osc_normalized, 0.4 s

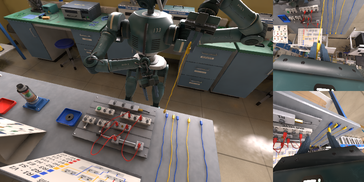R 365 109 119, 47 37 -80, -62 78 0, 56. L 362 223 455, 61 -22 -76, 34 94 0, 13. Base. Camera 860 143 710, -65 -17 -74, -27 96 1

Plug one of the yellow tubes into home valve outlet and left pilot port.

[-0.012, 0.249, -0.095, 0.050, -0.060, 0.157, -0.03, -0.002, 0.003, 0.200, -0.002, -0.007, 0.001, 0.99, 0.000, 0.000, 0.000]
